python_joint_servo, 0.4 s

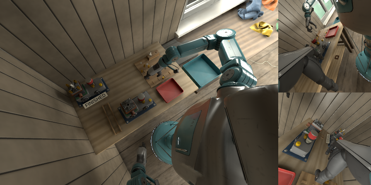R joints 24 74 -38 121 68 -45 0, 400 -285 186, 3 1 -100, 76 65 3, 37, tips 16 9 119, 16 78 110, 6 43 75. L joints -5 22 1 138 56 -99 -39, 280 183 173, 0 0 -100, -34 94 0, 64, tips 15 7 124, 15 -100 125, 7 -44 75. Torso joints 406. Base. Camera 303 118 993, 16 -31 -94, -92 -39 -3
right.servo_j([0.413, 1.289, -0.663, 2.117, 1.181, -0.789, -0.002])
right.gripper.move(0.037)
right.move_thumb(0.016, 0.009, 0.119)
right.move_index(0.016, 0.078, 0.110)
right.move_middle(0.006, 0.043, 0.075)
left.servo_j([-0.091, 0.390, 0.013, 2.416, 0.970, -1.726, -0.678])
left.gripper.move(0.064)
left.move_thumb(0.015, 0.007, 0.124)
left.move_index(0.015, -0.100, 0.125)
left.move_middle(0.007, -0.044, 0.075)
torso.move(0.406)
base.move(0.000, 0.000, 0.000)

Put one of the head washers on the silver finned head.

right.servo_j([0.361, 1.147, -0.601, 1.980, 0.716, -0.924, 0.604])
right.gripper.move(0.016)
right.move_thumb(0.017, 0.025, 0.106)
right.move_index(0.017, 0.067, 0.108)
left.gripper.move(0.065)
left.move_index(0.015, -0.101, 0.125)
